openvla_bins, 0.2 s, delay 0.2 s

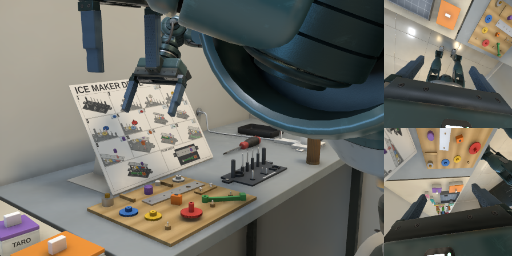R -97 -44 921, -25 91 -33, 90 10 -43, 110. L -89 -92 557, 1 98 21, 51 -19 84, 110. Base. Camera 1226, -1 -98 -21

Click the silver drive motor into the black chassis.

113 125 119 149 141 111 255 128 128 128 128 128 128 255 128 128 128
